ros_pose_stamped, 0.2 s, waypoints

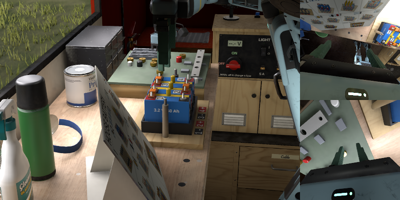R 468 -243 109, -1 1 -100, 30 95 1, 38. L 375 339 345, 0 0 -100, 0 -100 0, 110. Base. Camera 228 1389 669, 16 -91 -39, -99 -17 -2
right_pose: {position: {x: 0.4681, y: -0.2430, z: 0.1093}, orientation: {x: -0.151, y: -0.989, z: -0.004, w: 0.004}}
right_gripper: {position: 0.0379}
left_pose: {position: {x: 0.3754, y: 0.3389, z: 0.3452}, orientation: {x: 1.000, y: 0.000, z: -0.001, w: 0.000}}
left_gripper: {position: 0.1100}
base: {forward: 0.0000, left: 0.0000, turn_left: 0.000}

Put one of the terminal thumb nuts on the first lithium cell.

right_pose: {position: {x: 0.4717, y: -0.2495, z: 0.1108}, orientation: {x: -0.151, y: -0.989, z: -0.004, w: 0.004}}
